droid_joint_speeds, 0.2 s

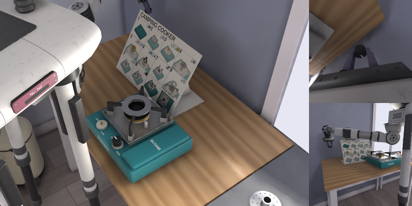R joints -37 94 80 41 80 86 46, 952 136 182, 21 -27 -94, 78 62 -1, 33. Torso joints 599. Base. Camera -370 -759 1089, 60 39 -70, 54 -84 -1

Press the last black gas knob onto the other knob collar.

[-0.03, 0.00, -0.01, 0.05, 0.00, 0.00, -0.02, 1.00, 0.000, -0.093, 0.002, 0.08]
